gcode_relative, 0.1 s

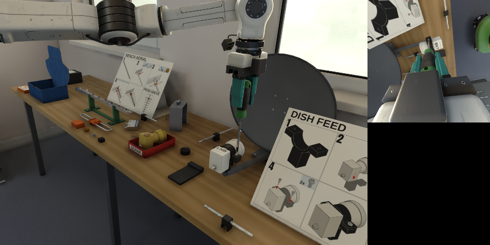R 798 -492 304, 0 0 -100, -97 25 0, 33. Base. Camera 169 -772 526, 74 55 -39, 61 -79 2

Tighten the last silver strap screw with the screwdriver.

G91 G1 X-0.4 Y0.4 Z-0.2 A0.2 B0.0 C12.8 S0.0
